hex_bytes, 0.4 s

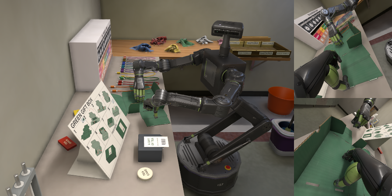R -24 788 1427, -1 100 -1, 9 -1 -100, 80, tips 15 -2 124, 21 92 125, 4 94 125, -12 94 122, -28 95 107. L 45 748 1163, -6 99 12, 35 13 -93, 30, tips 16 -15 107, 16 -78 108, 6 -44 74, -10 -40 66, -22 -39 59. Base. Camera 804, 1 49 87, 100 -2 0

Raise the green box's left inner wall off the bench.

8068027FC8008008002FE80080080080080080080080080080080080080080080093B9ADA1F78B804889AEC800800800800800800800800800800800800800800800800800800
